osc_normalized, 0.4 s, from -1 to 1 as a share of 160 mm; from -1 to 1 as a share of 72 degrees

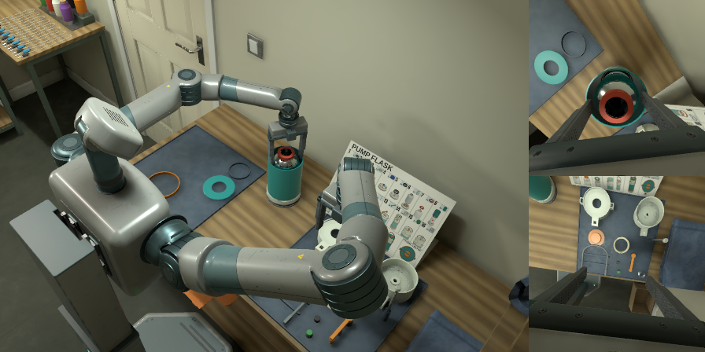R 434 -417 389, 0 0 -100, 0 -100 0, 128. L 704 4 214, 0 0 -100, 87 -49 0, 104. Base. Camera -221 -744 1393, 50 46 -73, 69 -72 1

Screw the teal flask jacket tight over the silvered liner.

[0.003, 0.000, -0.001, 0.000, 0.000, 0.000, -1.00, 0.005, 0.002, -0.002, 0.001, 0.000, -0.166, -0.77, 0.000, 0.000, 0.000]
